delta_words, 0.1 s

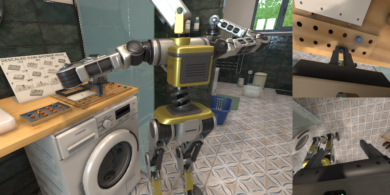R 428 126 1073, 0 100 0, 97 0 25, 110. L -299 328 907, 0 100 0, 56 0 83, 14. Base. Camera 1257, -1 37 93, 100 2 0

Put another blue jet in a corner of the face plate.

R right 0 L left 7 up 29 near 8 close 14 B500500500
